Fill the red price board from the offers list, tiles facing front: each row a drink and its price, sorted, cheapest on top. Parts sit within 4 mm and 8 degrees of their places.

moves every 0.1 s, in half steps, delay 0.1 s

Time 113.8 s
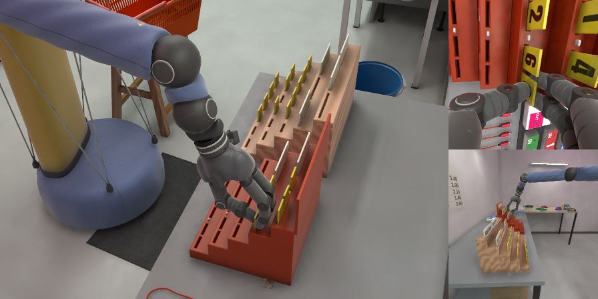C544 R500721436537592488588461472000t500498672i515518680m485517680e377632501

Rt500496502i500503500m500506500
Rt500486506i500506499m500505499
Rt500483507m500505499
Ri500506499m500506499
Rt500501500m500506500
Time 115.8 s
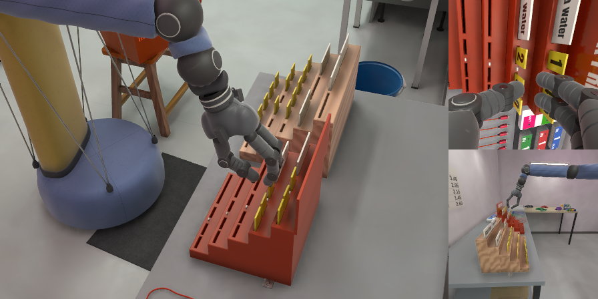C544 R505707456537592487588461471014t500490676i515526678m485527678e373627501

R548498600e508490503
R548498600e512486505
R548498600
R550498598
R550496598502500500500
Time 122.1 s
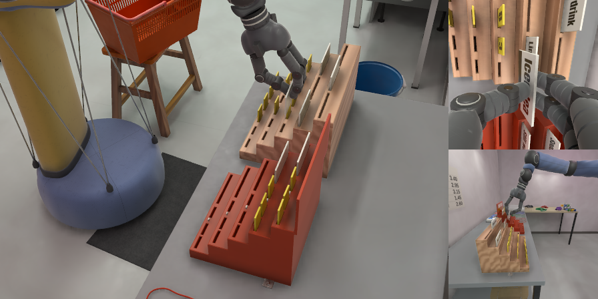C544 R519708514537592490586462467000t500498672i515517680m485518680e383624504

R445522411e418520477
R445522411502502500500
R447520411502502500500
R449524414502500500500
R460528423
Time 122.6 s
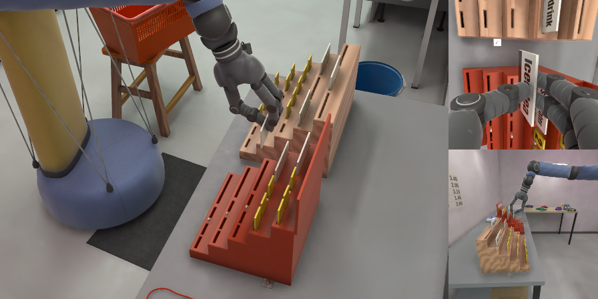C544 R505712492538592491586462466000t500498672i515517680m485518680e366630499

R473530434
R492538453e474506496
R504544470
R515542485
R515540489
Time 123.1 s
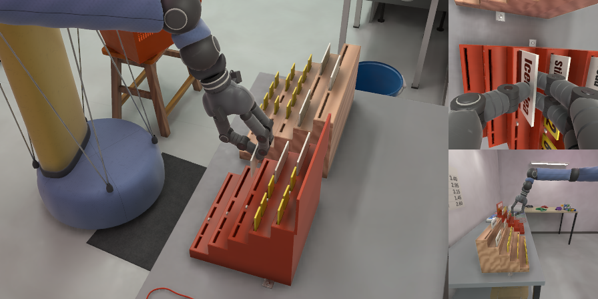C544 R502721481537592492586462466000t500498672i515517680m485518680e365632499

R513528493500500498500
R508518497
R504508498
hold
hold
R502506498
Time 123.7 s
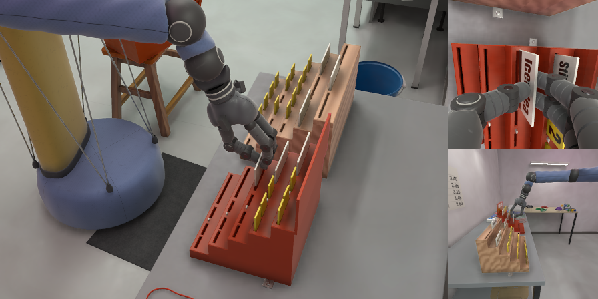C544 R504725480538592492586461466000t500498672i515517680m485518680e366633499

R502510498502504500500
R502514496502506500500
R502514496502504500500
R502514498
R502514498
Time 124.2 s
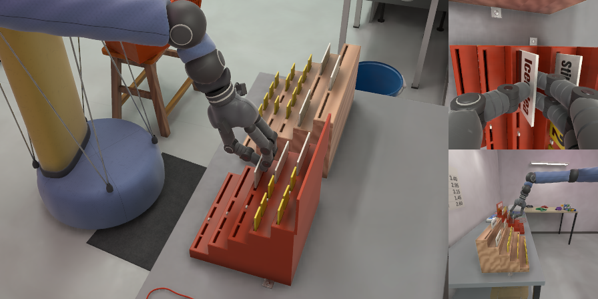C544 R504727480538592492585462463000t500498672i515517680m485518680e366634499

R502514498
R500512496
R499510492
R499508490
R500510494498500500500
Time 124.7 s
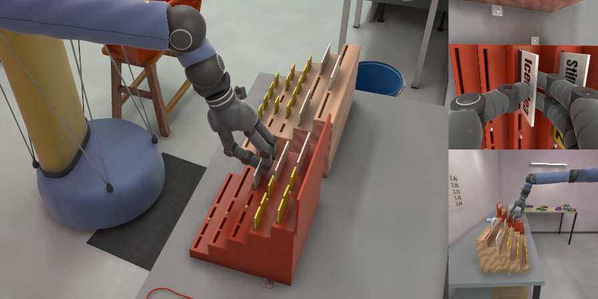C544 R503729479538592492585462463000t500498672i515517680m485518680e366634499

R504512500496500502500
R504514502494502502500
R504516502494502502500
R502516500494500502500
R502512500
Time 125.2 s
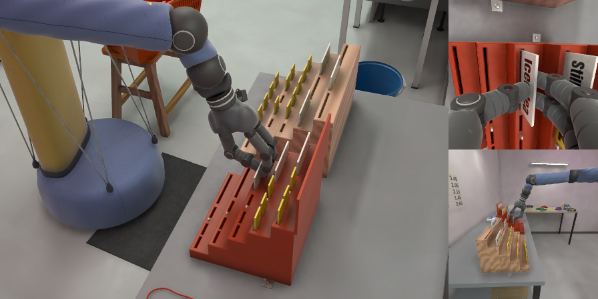C544 R504731480537592487585461464000t500498672i515517680m485519680e367635499

R502508500498500502500
hold
hold
R502506498
Rt500490505i500507500m500507500
Rt500485506i500506499m500506499
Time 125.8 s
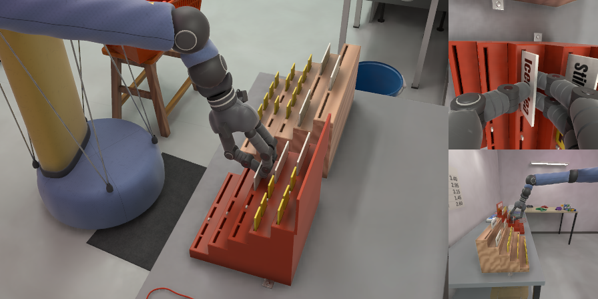C544 R504731480536592486585461465000t500498672i515517680m485519680e368635499

Rt500483507
Rt500494502i500505500m500505500
Rt500503499i500504500m500503500
Rt500507497i500503499m500502499
hold
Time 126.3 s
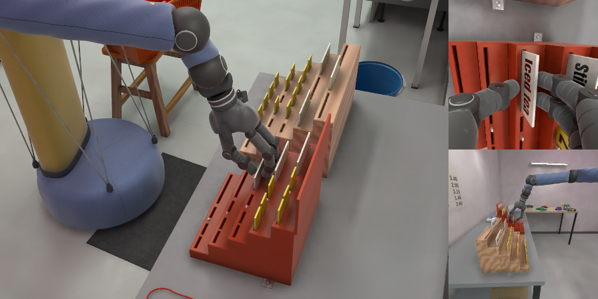C544 R504732480536592486585461465017t500486678i515525679m485526679e368635499

hold
hold
hold
R502500498
R502492498
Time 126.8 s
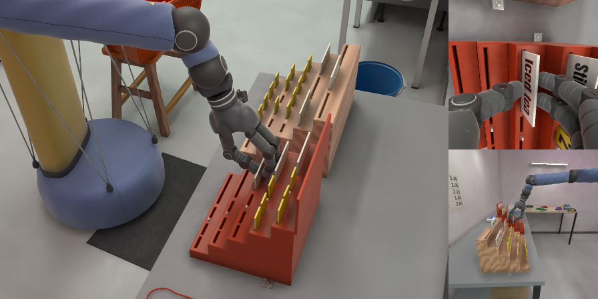C544 R504732480536592486585461465014t500490676i515526678m485527678e368635499

R502476498
R500462500
R497454510e476482498
R494460524
R492478550
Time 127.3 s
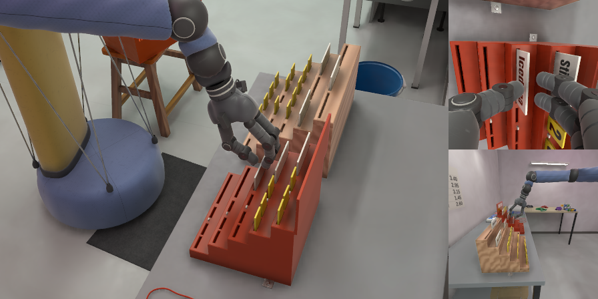C544 R503722482537592486585461465014t500490676i515526678m485527678e365632499

R492500574500498502500
R499520594
R504528603
R508530607e510498501
R509530609502498502500e520492504
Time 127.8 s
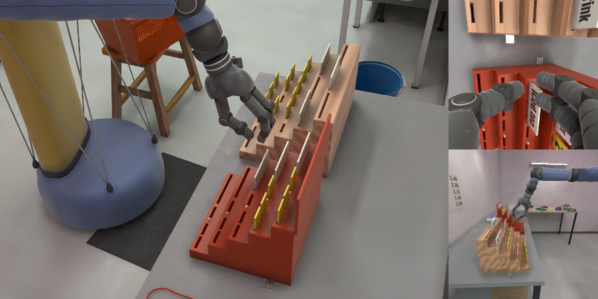C544 R502724504536592486585461466014t500490676i515526678m485527678e367632499

R511532609e528490506
R512532607
R512528605
R512530607502498500500
R512530605e545494512
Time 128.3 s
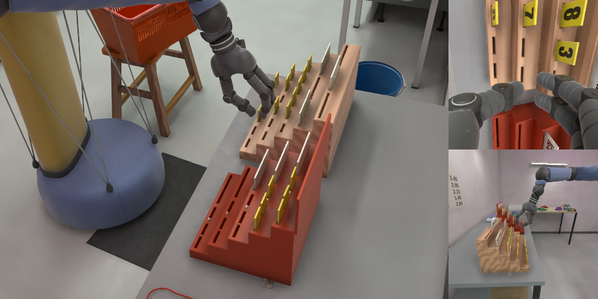C544 R504730533536592486586462466014t500490676i515526678m485527678e379631502

R512530603e555490516
R518530602502498502500e565492521
R521536594e566500523
R524538574e555500520
R522542550
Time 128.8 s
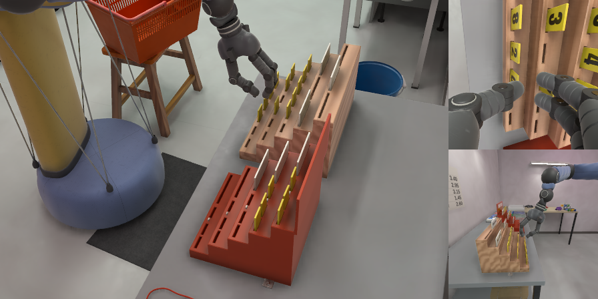C544 R508738559535593487587463467014t500490676i515526678m485527678e397630508

R514548527
R507550509500498500500
R504548498
R502540496
R500528498
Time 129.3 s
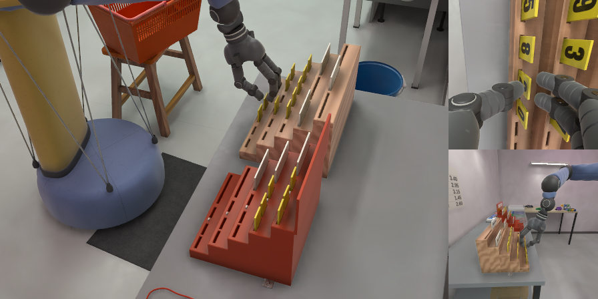C544 R510749565535593487587463468014t500490676i515526678m485527678e403635510

R500518498
hold
hold
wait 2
Rt500511494i500494501m500493500
Ri500495501m500495501
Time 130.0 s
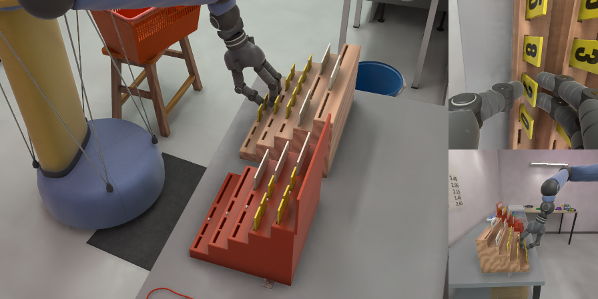C544 R510751565535593487587462468014t500490676i515526678m485526678e403636510

Ri500494501m500494501
Ri500492499m500493500
Ri500492499m500492499
Ri500491499m500492499
Rt500503499i500491498m500492499
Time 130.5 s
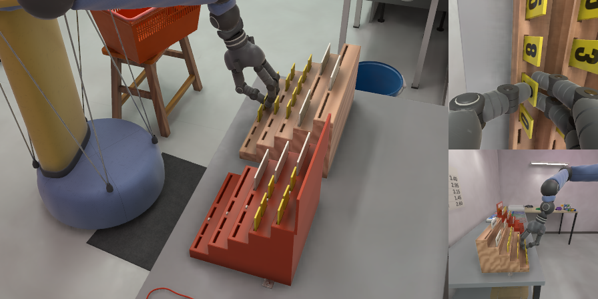C544 R510751565535593487587462468000t500498671i515519680m485519680e403636510

Rt500505499i500489497
Rt500506498i500488496m500493498
Rt500508497
hold
hold
